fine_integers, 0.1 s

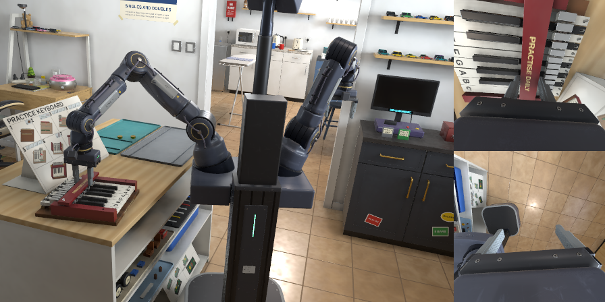R 285 -426 1108, 0 0 -100, 0 -100 0, 110. L -135 609 923, 9 4 -100, 13 99 5, 37. Base. Camera -1402 217 1544, 93 -8 -35, -5 -100 8
28489,-42562,110846,-31410,1,11,11000,-13474,60919,92253,2032,30512,677,3728,0,0,0

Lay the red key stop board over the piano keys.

28512,-42580,110835,-31411,1,18,11000,-13602,60805,92191,1990,30523,661,2792,-17,5,-2
